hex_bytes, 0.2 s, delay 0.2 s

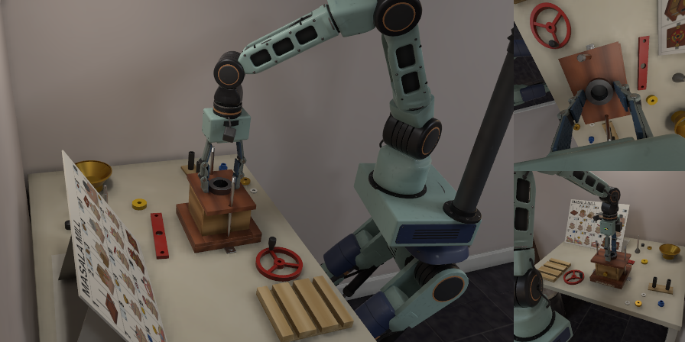R -15 646 1060, 0 100 0, -92 0 -38, 66. Camera 783, 6 50 87, 99 -11 0

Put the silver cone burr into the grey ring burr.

800800767800800800800
